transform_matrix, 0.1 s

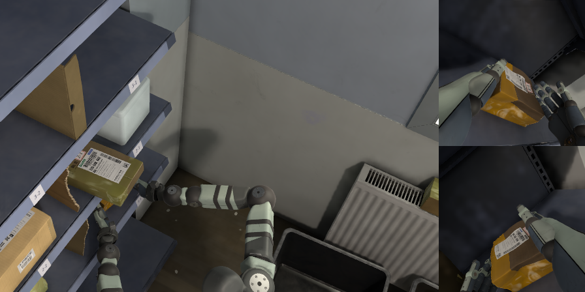R 632 -344 96, 64 76 -10, 74 -65 -16, 25, tips 47 87 62, 23 120 81, 4 129 86, -15 125 78. L 615 -318 70, 0 -100 -5, -98 -1 20, 27, tips 47 -87 62, 22 -122 79, 4 -131 84, -15 -121 82. Camera 2 474 1715, 20 -57 -80, -88 -46 10
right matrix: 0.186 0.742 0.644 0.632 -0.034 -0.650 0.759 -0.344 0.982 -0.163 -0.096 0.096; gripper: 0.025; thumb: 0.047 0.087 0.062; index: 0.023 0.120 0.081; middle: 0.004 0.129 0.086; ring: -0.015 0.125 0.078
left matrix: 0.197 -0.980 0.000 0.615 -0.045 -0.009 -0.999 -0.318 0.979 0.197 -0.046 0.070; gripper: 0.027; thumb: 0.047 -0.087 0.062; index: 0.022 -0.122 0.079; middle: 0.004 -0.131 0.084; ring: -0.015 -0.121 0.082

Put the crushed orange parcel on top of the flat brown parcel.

right matrix: 0.185 0.754 0.630 0.632 -0.042 -0.634 0.772 -0.338 0.982 -0.169 -0.086 0.100; thumb: 0.046 0.087 0.062; middle: 0.004 0.128 0.086; ring: -0.016 0.117 0.087
left matrix: 0.198 -0.980 -0.025 0.609 -0.046 0.016 -0.999 -0.322 0.979 0.199 -0.042 0.074; gripper: 0.012; index: 0.022 -0.117 0.085; middle: 0.004 -0.128 0.087; ring: -0.015 -0.121 0.083
